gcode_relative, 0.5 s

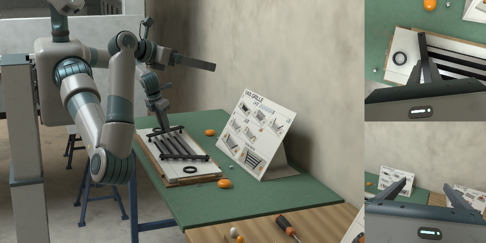R 435 -464 514, 95 15 -29, 17 -98 5, 128. L 514 231 64, 30 12 -95, 38 -93 0, 25. Base. Camera -61 -1851 816, 29 90 -32, 95 -30 -1

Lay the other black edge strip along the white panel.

T2 G91 G1 X-0.2 Y-0.4 Z-10.5 A-0.1 B-0.4 C0.0 S13.6
